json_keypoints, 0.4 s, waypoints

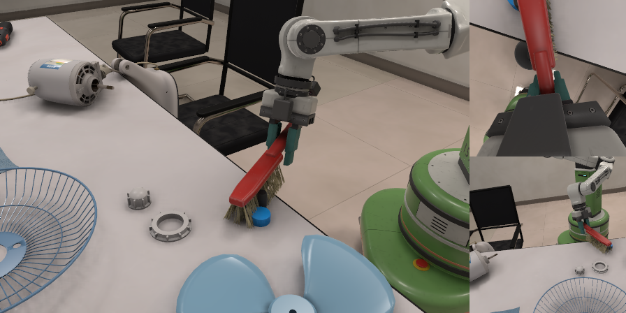R 516 410 34, 9 29 -95, 95 -30 0, 26. Camera 488 1099 469, 14 -83 -54, -99 -17 0
{"arm": {"points": [504.5, 375.0, 147.9, 493.6, 417.0, 33.7, 537.6, 403.3, 33.7]}}

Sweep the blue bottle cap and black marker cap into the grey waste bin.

{"arm": {"points": [473.5, 387.9, 148.6, 470.4, 426.6, 34.7, 490.0, 423.0, 34.6]}}
